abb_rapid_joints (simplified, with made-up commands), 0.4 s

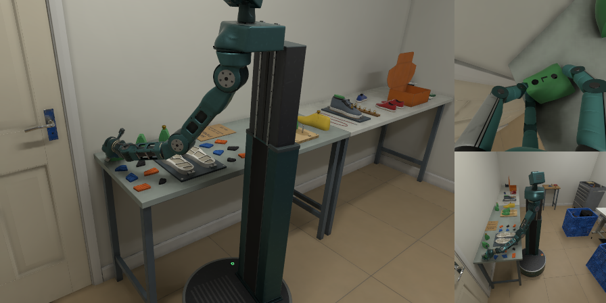R joints 46 29 49 -113 -26 -79, 441 -533 27, 10 -76 -64, -42 55 -72, 38, tips 0 -7 152, 60 34 153, -5 3 152. Torso joints 683. Base. Camera 686 1095 776, -44 -80 -42, -88 47 3
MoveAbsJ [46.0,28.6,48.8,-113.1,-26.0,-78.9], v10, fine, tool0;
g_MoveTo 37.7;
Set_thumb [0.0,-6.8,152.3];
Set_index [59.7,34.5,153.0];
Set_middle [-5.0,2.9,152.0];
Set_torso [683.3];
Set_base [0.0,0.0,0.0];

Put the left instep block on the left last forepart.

MoveAbsJ [43.6,27.6,59.5,-94.0,-30.1,-92.9], v200, fine, tool0;
g_MoveTo 23.2;
Set_thumb [0.0,5.2,145.8];
Set_index [43.3,25.0,154.5];
Set_middle [10.0,-5.6,142.0];
